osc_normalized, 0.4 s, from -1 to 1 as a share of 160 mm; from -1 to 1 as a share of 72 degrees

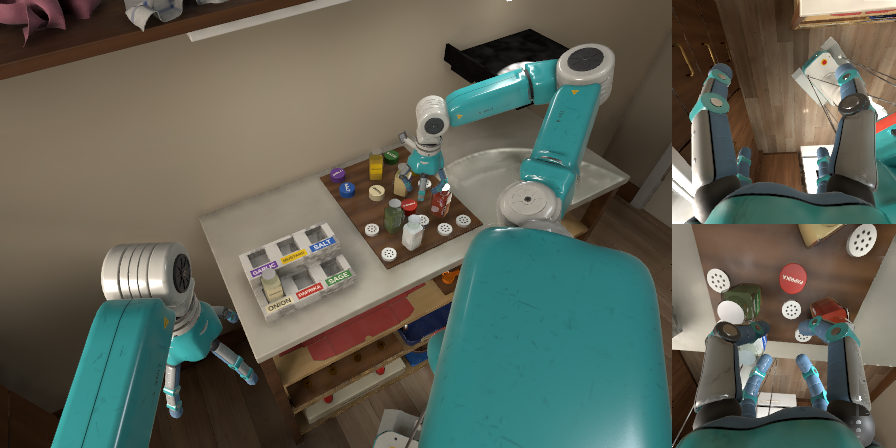R 268 -508 903, 0 1 -100, -99 -16 0, 46, tips 0 -30 123, 30 0 123, 0 30 123, -30 0 123. L 444 126 1088, 0 0 -100, 0 -100 0, 126, tips 0 73 123, 73 0 123, 0 -73 123, -73 0 123. Base. Camera 153 285 1659, 28 -60 -75, -93 -36 -5

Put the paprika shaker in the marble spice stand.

[-0.220, -0.288, -0.030, 0.000, 0.003, 0.102, 0.28, 0.000, 0.000, 0.000, 0.000, 0.000, 0.000, 0.000, 0.000, 0.000, 0.000, 0.000, 0.000, 0.000, 0.000, 0.000, 0.000, 0.000, 0.000, -1.00, 0.000, 0.000, 0.000, 0.000, 0.000, 0.000, 0.000, 0.000, 0.000, 0.000, 0.000, 0.000, 0.000, 0.000, 0.000]
